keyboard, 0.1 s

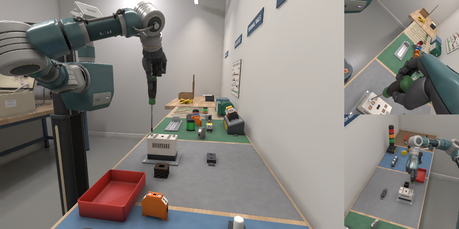R -74 26 691, 1 99 10, 2 -10 99, 24, tips 14 26 124, 23 64 124, 7 67 125, -10 43 56, -22 42 51. Base. Camera 302, 0 19 98, 100 0 0

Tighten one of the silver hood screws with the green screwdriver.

> f3 x15
